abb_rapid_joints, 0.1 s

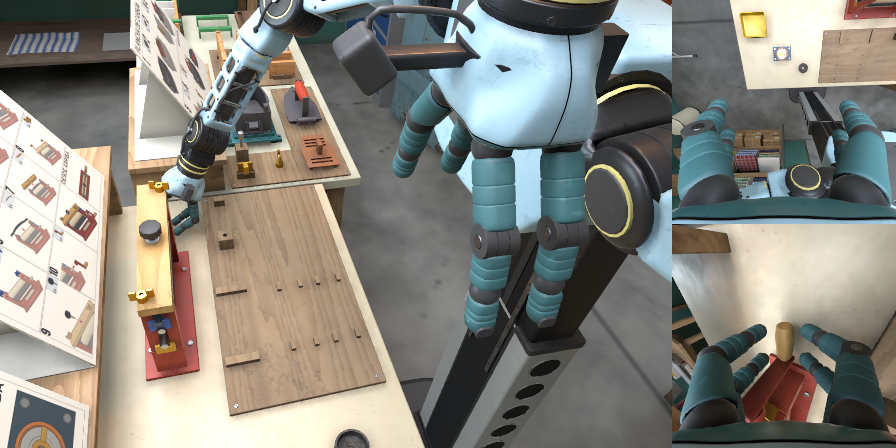R joints 67 41 -135 56 20 5 -80, 543 -367 840, 49 16 -86, -86 -4 -50, 34, tips 18 -25 131, 19 25 131, -19 26 131, -19 -26 131. L joints 169 72 -120 124 -44 116 -34, 272 281 1418, 0 0 -100, 0 -100 0, 112, tips 19 66 131, 19 -66 131, -19 -66 131, -19 66 131. Torso joints 900. Base. Camera 418 487 1636, -21 -69 -69, -97 22 7
T_ROB_R: MoveAbsJ [66.7,41.3,-134.5,56.1,19.6,4.8,-79.9], vmax, fine, tool0;
T_ROB_R: g_MoveTo 34.4;
T_ROB_R: Set_thumb [18.4,-25.4,130.8];
T_ROB_R: Set_index [18.6,25.1,131.1];
T_ROB_R: Set_middle [-18.6,25.9,130.9];
T_ROB_R: Set_ring [-18.6,-25.5,130.7];
T_ROB_L: MoveAbsJ [168.8,72.4,-119.6,123.8,-44.3,115.5,-33.9], vmax, fine, tool0;
T_ROB_L: g_MoveTo 111.7;
T_ROB_L: Set_thumb [18.6,66.1,131.0];
T_ROB_L: Set_index [18.6,-66.1,131.0];
T_ROB_L: Set_middle [-18.6,-66.1,131.0];
T_ROB_L: Set_ring [-18.6,66.1,131.0];
Set_torso [900.0];
Set_base [0.0,0.0,0.0];

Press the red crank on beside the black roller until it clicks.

T_ROB_R: MoveAbsJ [72.4,46.9,-136.6,66.3,18.2,1.3,-80.5], vmax, fine, tool0;
T_ROB_R: g_MoveTo 34.2;
T_ROB_R: Set_thumb [19.0,-25.3,130.7];
T_ROB_R: Set_index [18.6,25.3,131.1];
T_ROB_R: Set_middle [-18.6,25.4,131.1];
T_ROB_R: Set_ring [-18.6,-25.3,130.4];
